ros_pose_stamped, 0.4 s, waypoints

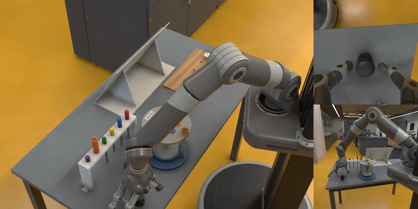R 514 400 64, 2 3 -100, 48 88 3, 54, tips 0 -40 176, 30 124 157, 0 37 178, -30 124 158. Base. Camera 291 1197 1431, 13 -67 -73, -98 -19 0
pose: {position: {x: 0.5138, y: 0.4005, z: 0.0645}, orientation: {x: 0.246, y: 0.969, z: 0.017, w: 0.004}}
gripper: {position: 0.0540}
thumb: {thumb_x: 0.0000, thumb_y: -0.0400, thumb_z: 0.1761}
index: {index_x: 0.0303, index_y: 0.1240, index_z: 0.1570}
middle: {middle_x: 0.0000, middle_y: 0.0373, middle_z: 0.1777}
ring: {ring_x: -0.0303, ring_y: 0.1238, ring_z: 0.1579}
base: {forward: 0.0000, left: 0.0000, turn_left: 0.000}

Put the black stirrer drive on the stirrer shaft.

pose: {position: {x: 0.5137, y: 0.4007, z: 0.0651}, orientation: {x: 0.245, y: 0.969, z: 0.017, w: 0.004}}
gripper: {position: 0.0445}
thumb: {thumb_x: 0.0000, thumb_y: -0.0350, thumb_z: 0.1761}
index: {index_x: 0.0303, index_y: 0.1244, index_z: 0.1567}
middle: {middle_x: 0.0000, middle_y: 0.0333, middle_z: 0.1787}
ring: {ring_x: -0.0303, ring_y: 0.1249, ring_z: 0.1571}
base: {forward: 0.0000, left: 0.0000, turn_left: -0.001}
